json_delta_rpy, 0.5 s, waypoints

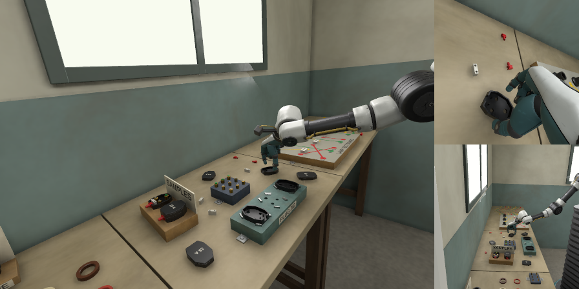R 516 -489 34, 0 1 -100, 49 -87 0, 38, tips 15 10 124, 15 83 125, 7 44 74, -10 40 66, -22 39 59. Base. Camera 510 296 375, 25 -92 -30, -97 -23 -9

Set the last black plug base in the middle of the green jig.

{"arm": {"position": {"x": 0.4, "y": -0.6, "z": -17.0}, "rotation": {"roll": -0.5, "pitch": 0.1, "yaw": -0.1}, "grip": 0.41, "thumb": {"thumb_x": 0.0, "thumb_y": 0.1, "thumb_z": 0.0}, "index": {"index_x": 0.0, "index_y": 0.5, "index_z": 0.0}, "middle": {"middle_x": 0.0, "middle_y": 0.0, "middle_z": 0.1}, "ring": {"ring_x": -0.1, "ring_y": 0.1, "ring_z": -0.3}, "little": {"little_x": 0.1, "little_y": -0.4, "little_z": -0.5}}, "base": {"forward": 0.6, "left": 0.1, "turn_left": 0.0}}
